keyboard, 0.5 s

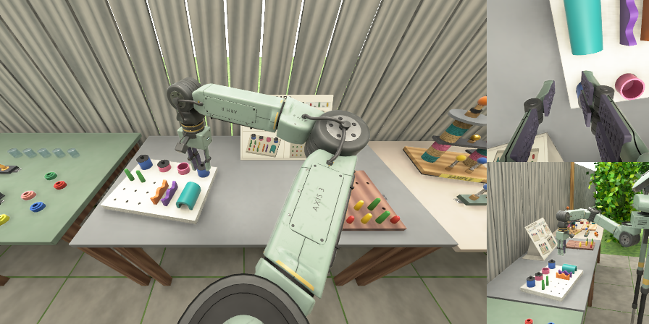R -146 407 433, -1 100 1, -94 -1 34, 33. Base. Head 0 42. Camera 552, 0 67 74, 100 0 0

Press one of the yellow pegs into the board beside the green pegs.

> d121 f8 s12
